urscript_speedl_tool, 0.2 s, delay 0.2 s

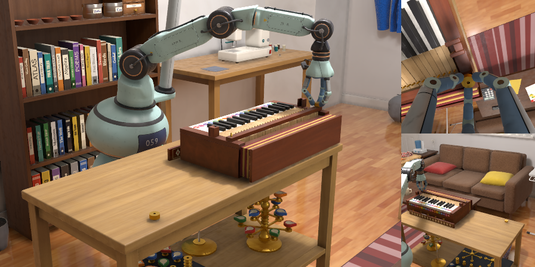R 411 463 1842, 0 100 0, 100 0 -5, 20, tips 0 -18 146, 16 7 146, -16 9 146. Base. Camera 602, 0 30 95, 100 1 0

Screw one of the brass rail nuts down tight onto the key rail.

speedl(in_tool([-0.003, 0.000, 0.002, 0.00, 0.00, 0.00]), a=5)
rq_move(246)
set_thumb([0.000, 0.000, 0.000])
set_index([0.000, 0.000, 0.000])
set_middle([0.000, 0.000, 0.000])
set_base([0.000, 0.000, 0.00])
